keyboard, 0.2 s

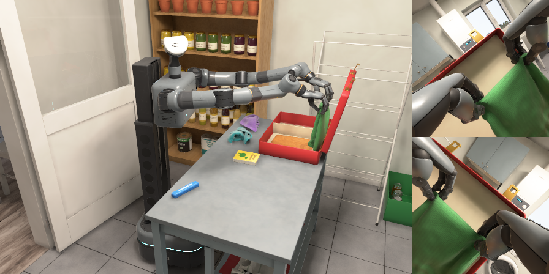R 565 669 1648, 36 93 -8, 91 -37 -19, 1, tips 19 43 121, 25 61 125, 6 60 125, -13 53 121. L 633 668 1797, 29 93 -24, -71 38 59, 2, tips 13 -41 122, 24 -58 125, 6 -61 126, -13 -51 121. Base. Camera 1748, -1 44 90, 100 2 0

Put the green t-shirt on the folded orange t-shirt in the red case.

R> a1 f6 w1 x1 L> a1 f6 x2
